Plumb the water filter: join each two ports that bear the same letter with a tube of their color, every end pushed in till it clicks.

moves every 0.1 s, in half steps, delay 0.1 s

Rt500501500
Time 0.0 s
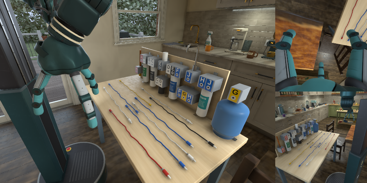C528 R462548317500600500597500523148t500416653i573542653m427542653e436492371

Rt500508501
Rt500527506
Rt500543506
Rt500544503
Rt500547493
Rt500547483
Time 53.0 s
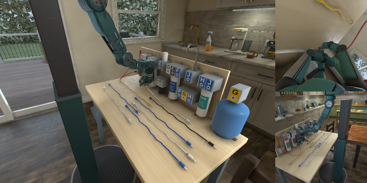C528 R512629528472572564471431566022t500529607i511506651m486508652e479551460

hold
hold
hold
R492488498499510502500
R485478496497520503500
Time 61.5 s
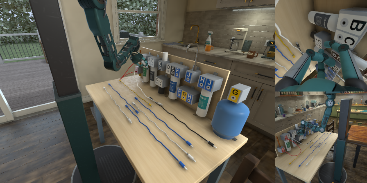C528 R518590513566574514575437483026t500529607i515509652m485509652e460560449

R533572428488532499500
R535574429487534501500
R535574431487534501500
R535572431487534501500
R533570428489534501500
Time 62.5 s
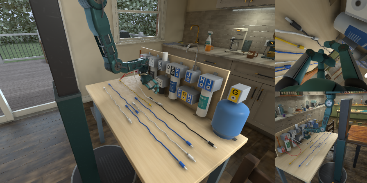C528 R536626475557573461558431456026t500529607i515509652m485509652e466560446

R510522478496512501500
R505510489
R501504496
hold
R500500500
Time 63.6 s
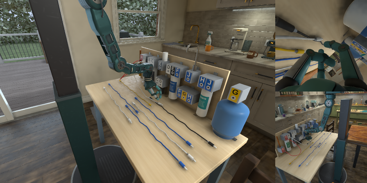C528 R539635469551575458558434452026t500529607i515509652m485509652e471558447

R505542495
R502532499
R500518500
hold
hold
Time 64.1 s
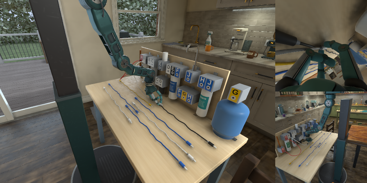C528 R540643469550576459559435452027t500529607i515509652m484509652e474557449

hold
hold
Ri484491494m516491494
Ri481489490m519489490
Ri479488488m520488489
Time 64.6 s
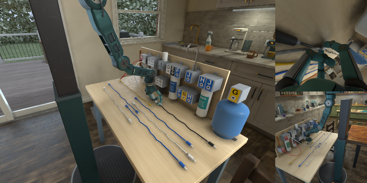C528 R540643468550576459559435452023t500529607i512507651m485509652e474557449

R500504500i477487483m524486484
hold
hold
hold
hold
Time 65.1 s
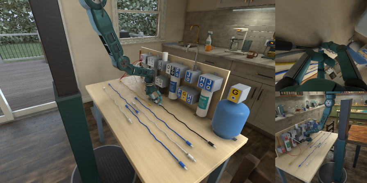C528 R540643468550576459559435452021t500529607i510506651m486508652e474557449

hold
hold
R497474503500498500500
R494444507502494499500
R486420521507482496500
R472412534510472492500
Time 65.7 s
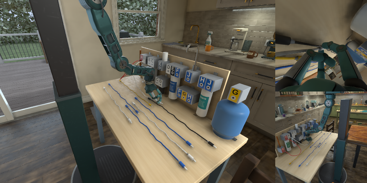C528 R539636470552577462560436452021t500529607i510506651m486508652e468559445

R466410545513466491500
R465412549513464491500
R467420555514464493500
R468426558514464493500
R468432560514464493500
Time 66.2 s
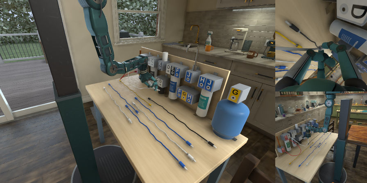C528 R531614483564576489569437464021t500529607i510506651m486508652e457562438

R468438560514462495500
R467444562515462498500
R469448564515462498500
R471450565515464498500
R476452562515464500500
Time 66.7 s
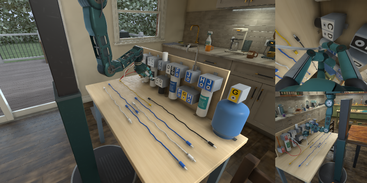C528 R523599500565573521576438481021t500529607i510506651m486508652e455562438

R478454560516464502500
R481456557516462502500
R484458554516462502500
R486458552515464504500
R490462547513468505500
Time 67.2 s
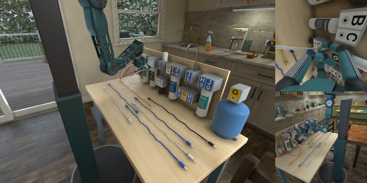C528 R517587515553568550580440498021t500529607i510506651m486508652e460561442

R491468541511470505500
R494476531509476504500
R496484522507484504500
R499490512506490502500
R498496506
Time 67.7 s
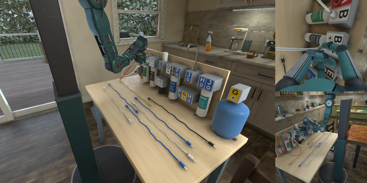C528 R515580524538565566581443510021t500529607i510506651m486508652e465560446

hold
hold
hold
hold
hold
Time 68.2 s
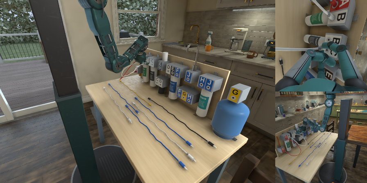C528 R515580525537565567581442510021t500529607i510506651m486508652e465560446

R498504508498502501500
R497508518497504503500
R497510528497506503500
R496512530499506504500
R497510526499506504500
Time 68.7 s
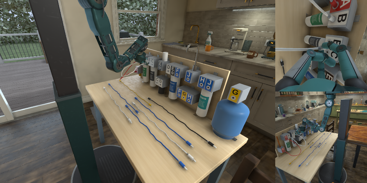C528 R514582529538567564582444509021t500529607i510506651m486508652e466559449

R501508519
R507502512500502500500
R511500507
R511500507
R511500507
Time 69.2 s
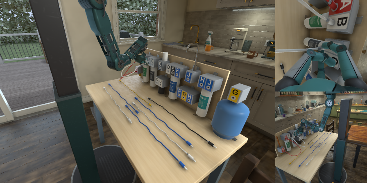C528 R515583533539567563583445507021t500529607i510506651m486508652e467558452

R511500507
R513500507
R516500508
R522500512
R527500515
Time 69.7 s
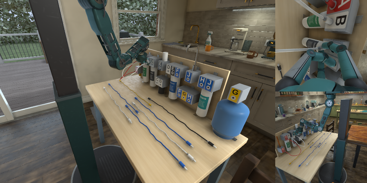C528 R518583535539567563583445507021t500529607i510506651m486508652e470557454

R531500516
R525500515500502500500
hold
R514500508
R507502504
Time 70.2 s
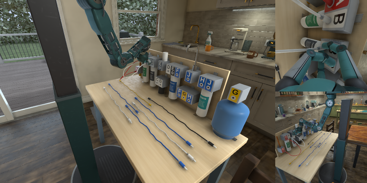C528 R520583536538568563584446508021t500529607i510506650m486508652e472556455

R502502501
R497500497
R497500497
hold
hold
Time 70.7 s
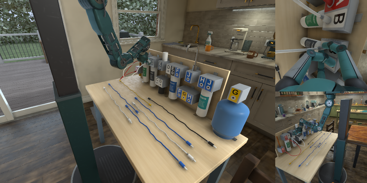C528 R520583535539567563583445507021t500529607i510506651m486508652e470557454

hold
Ri495497495m504498498
Ri512507498m496502500
Rm495503500
Ri512507497m495503499
Ri504502501m499501500
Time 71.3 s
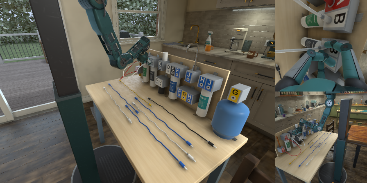C528 R519583535539567563584446507032t500529607i520512648m482510652e470557454

Ri497498503m502499500
Ri494496504m503498501
hold
R500500500
Ri498499501
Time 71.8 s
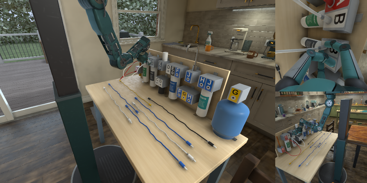C528 R519583535539567563584446507027t500529607i516509652m484509652e470557454

hold
hold
R497478481m501499500
R494458459498504499500
R491466438497516497500
R492488430495530495500
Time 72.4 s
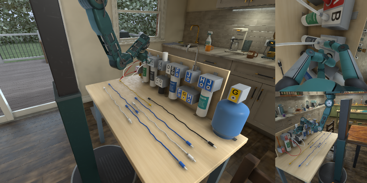C528 R519577528542568560583445504026t500529607i515509653m485509652e468558451

R491508425494538492500
R492514428494540492500m499500500
R493518430493540494500
R495520433491538496500
R494522434489538495500
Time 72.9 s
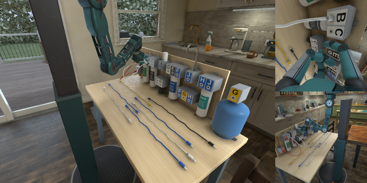C528 R517581509563568538577440480026t500529607i515509653m485509652e457562439

R496526437489538495500
R495530441488540497500
R496536443488540499500
R497542448487538501500
R500548452485536502500
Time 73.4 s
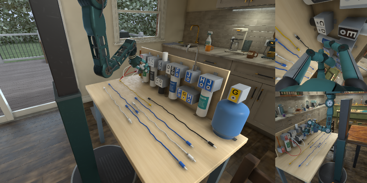C528 R517589492572569507566435461026t500529607i515509653m484509652e450563433

R501554457484536504500
R504558462486538505500
R505560464486538505500
R505562464486536507500
R507566467487536509500
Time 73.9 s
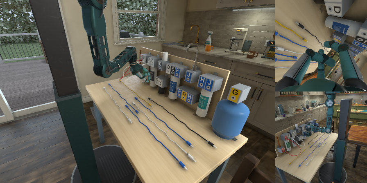C528 R517604481566571474553432450027t500529607i515509653m484509652e451563434

R508568469487536511500
R510570470489538512500
R512570470489536510500
R510566471491534510500
R509558475493530511500
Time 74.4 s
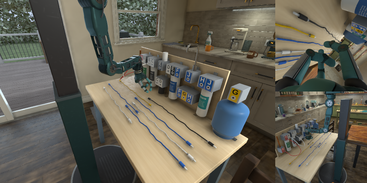C528 R519622472547571448542430442027t500529607i515509653m484509652e458562442

R507544481496524509500
R506532485497516505500
R503518490499508504500
R501508496499504502500
R500502500
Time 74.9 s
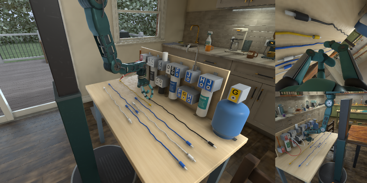C528 R520630469535572440537430438027t500529607i515509653m484509652e463560445

hold
hold
hold
R503522495500498500500
R505542489
R505552487
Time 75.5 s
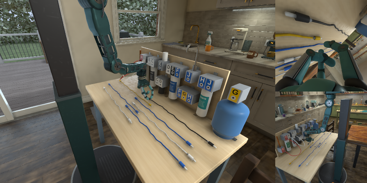C528 R521634468536572440537430439026t500529607i515509653m484509652e463560446

R505550489
R504544493
R503532497
R502518499
hold
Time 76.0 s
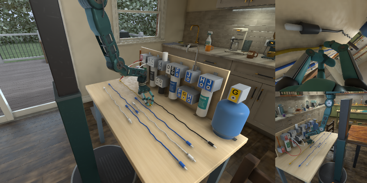C528 R522644466536572440537430439026t500529607i515509652m484509652e466559448

hold
Ri501500500
Rm508495500
Ri483490492m522487487
Ri480488489m523487485
Ri482490490m521488485
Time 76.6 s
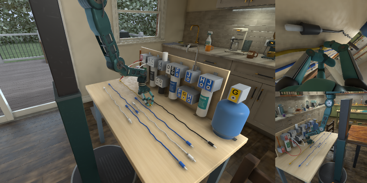C528 R522643466536571440537430439023t500529607i513507652m487507653e466559448

Rm519489487
R499502502
hold
Ri483491490
Rm518488488
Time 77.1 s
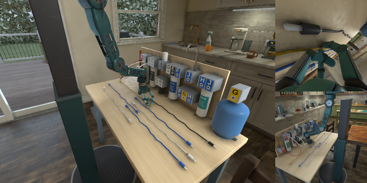C528 R522643466536572440537430439022t500529607i512507651m488507652e466559448

Ri483491490m518488488
hold
hold
R502474499500498500500
R509444490499494502500
R525428467499482504500
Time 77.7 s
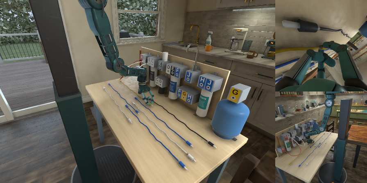C528 R523638465537572441539430440022t500529607i512507651m488507652e464560446

R542428443496470507500
R552430429492462508500
R557434426490462508500
R557436426490462508500
R559438426490462508500
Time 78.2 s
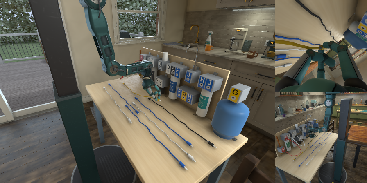C528 R536621449549572451559431458022t500529607i512507652m488507652e461562437

R561442425490460508500
R563444424488462505500
R564446422486462505500
R566450420486462507500
R569454419486462507500
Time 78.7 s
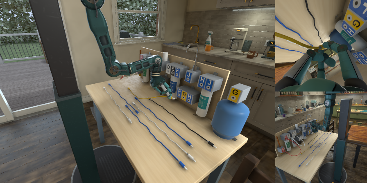C528 R552606429560571463573433488022t500529607i512507652m488507652e467561434

R571456417484462504500
R571456417484462504500
R571456419485462502500
R570456421485462502500
R572456424484462500500
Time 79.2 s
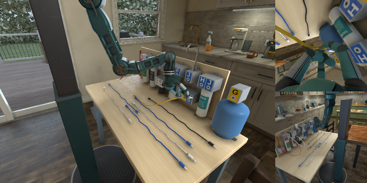C528 R571595408568569476573436521022t500529607i513507652m488507652e480557429

R573456426484462500500
R575456429485462500500
R574454430486462498500
R574454432486464498500
R568458437488466499500
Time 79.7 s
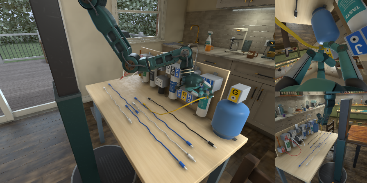C528 R590584390574567491561440552022t500529607i513507652m488507652e495548419

R562462444490470497500
R547470456493476496500
R532478471493482496500
R519486484496490499500
R508494494498496499500
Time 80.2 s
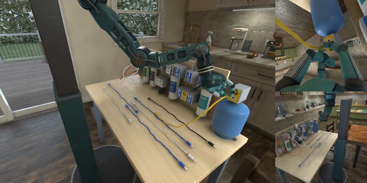C528 R602577380576565502548443567022t500529607i513507652m488507652e504540412

hold
hold
hold
hold
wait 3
R503508503499498502500
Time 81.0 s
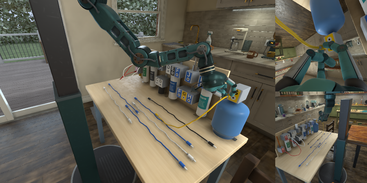C528 R602576380576565502547443567022t500529607i513507652m488507652e505540412

R507518504499496502500
R511526505499494502500
R511528505499494502500
R513522507498494501500
R513516507
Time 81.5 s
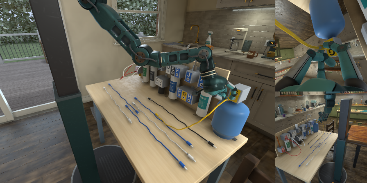C528 R604582382575566505545444570022t500529607i513507652m488507652e507538412

R511508507
R509502506
R511500507
R511500507
R511500507
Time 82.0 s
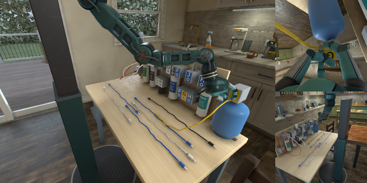C528 R607583383575566505545444570022t500529607i513507652m488507651e509536412

R513500507
R516500510
R523498514
R530498518
R530500518
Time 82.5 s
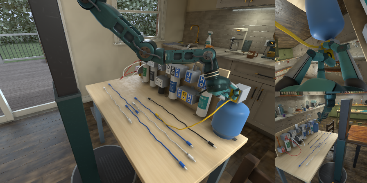C528 R610584385574567504545445570021t500529607i512507651m489506651e512532413

R528500518
R521502516
R514502510
R507502506
R499502502
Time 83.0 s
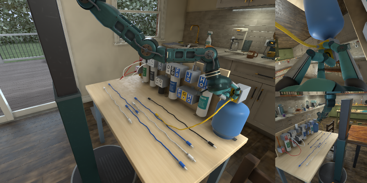C528 R611583385575566504545445570021t500529607i513507651m489506651e513531413

R496502501
R496502499
hold
hold
Ri508505500m490506500
R498502499i513507499m488507498
